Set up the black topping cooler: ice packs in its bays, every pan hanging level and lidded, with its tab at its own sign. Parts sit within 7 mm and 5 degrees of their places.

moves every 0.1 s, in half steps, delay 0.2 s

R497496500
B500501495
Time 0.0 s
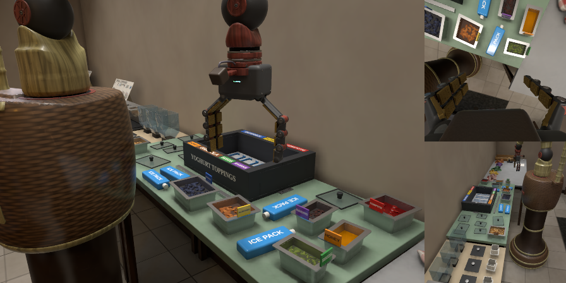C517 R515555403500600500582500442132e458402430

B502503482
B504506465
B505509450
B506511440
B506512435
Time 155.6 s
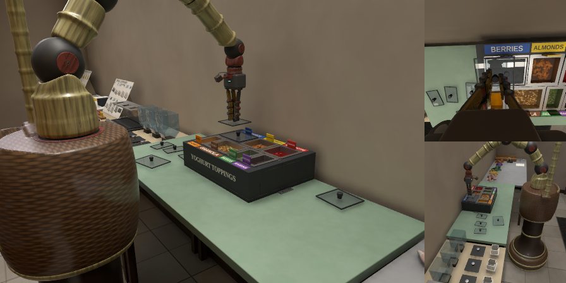C517 R523576585500600501556501417015e460446525

R548496412
R545496414
R543496418500502500500
R538498431
R531502441
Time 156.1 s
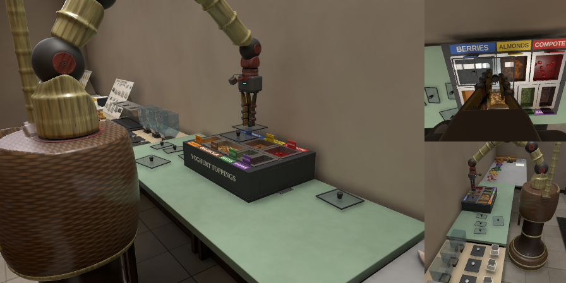C517 R537576561500600501555500416015e467443514

R522516458497502500500
R513530473
R505538488
R499534496
R499522498502500499500
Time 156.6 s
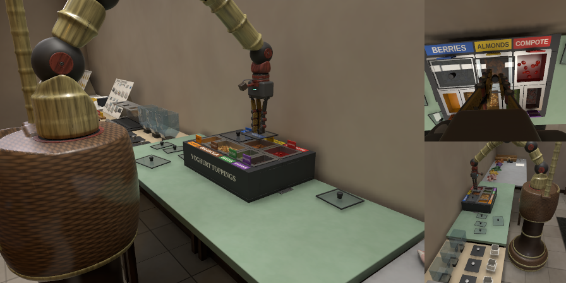C517 R544581550499600500553500415015e472445508

R499510498
R499502498
R499498498
hold
hold
R497500500500498500500
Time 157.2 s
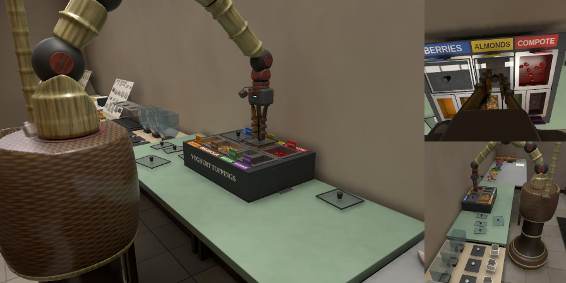C517 R544586550500600500553500415015e474449509

R498502501500496500500
R498506501
R500506500
R499506498
R497504497
R497502497
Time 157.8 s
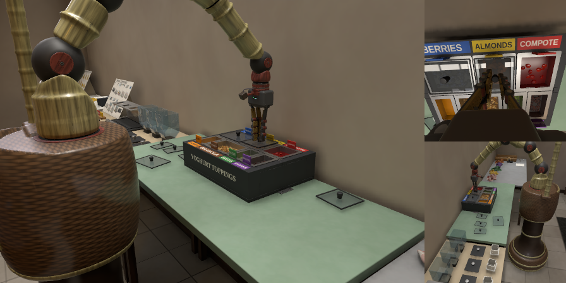C517 R544588550500600500555500416015e475450509

hold
hold
R499496498500500500517
hold
hold
hold
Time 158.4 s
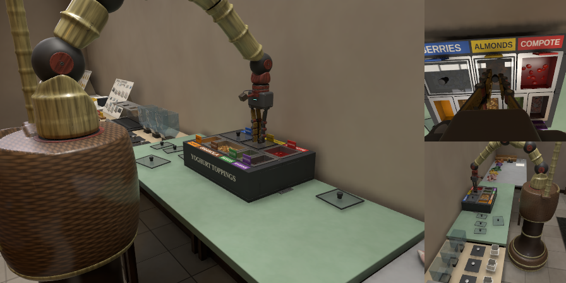C517 R544589550500600500555500416015e475451510

R497498497
hold
hold
hold
R499482498
R497468500
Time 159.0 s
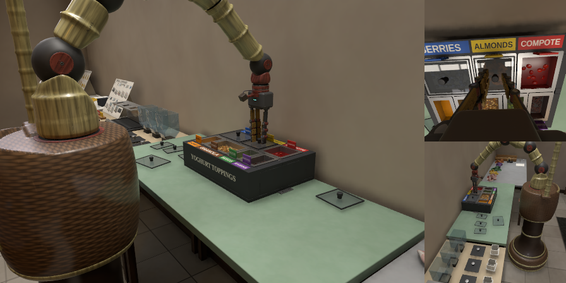C517 R544590550500600500555500416032e475451510

R488456505
R474454512
R450468527500502500500
R427486541
R409496554500502500500
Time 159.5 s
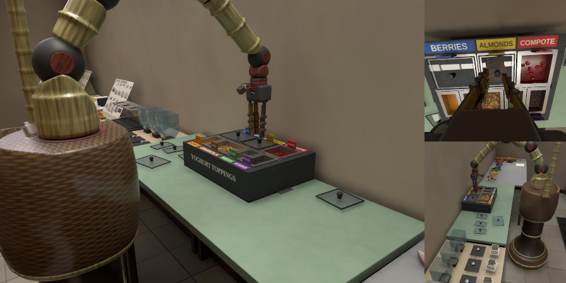C517 R541582552500600500555500416032e471445509

R403496559500504500500
R399496560
R399498560500502500500
R399498557501504502500
R400498559501504502500
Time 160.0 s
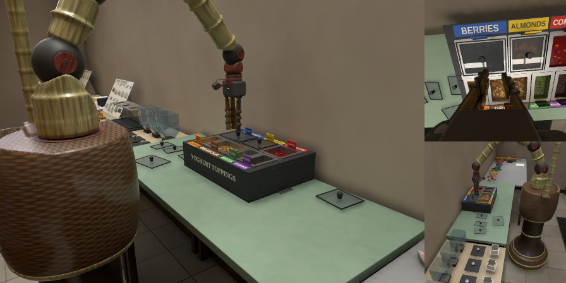C517 R517580566501600500553499415032e458439516

R400504559
R400514559501502502500
R405540555501504502500
R412564551
R429580540501502502500
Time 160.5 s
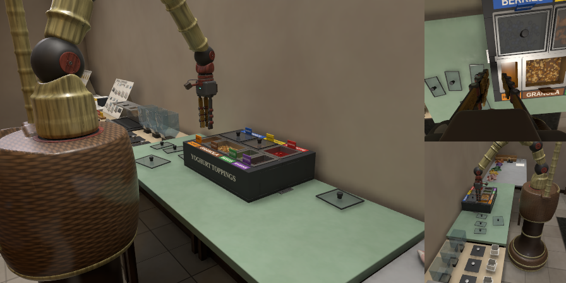C517 R493582581501600499551499414032e445437525

R448582529
R470570515
R487554506
R496536498
R500520497
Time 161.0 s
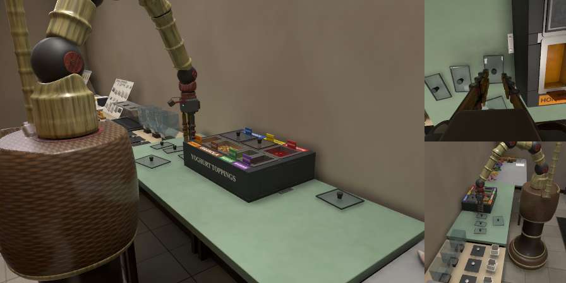C517 R473601593501600499549499413032e440449538

R500506497
R500500497
hold
hold
hold
